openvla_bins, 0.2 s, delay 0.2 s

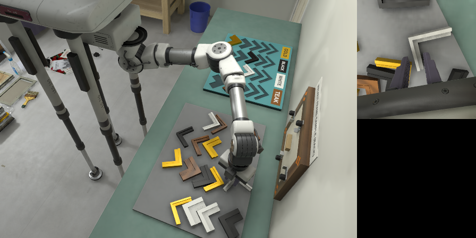R 189 214 911, 0 62 78, 72 54 -43, 26. Base. Camera 896, 0 -62 -79

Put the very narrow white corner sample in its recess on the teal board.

128 131 132 128 128 128 60 128 128 128
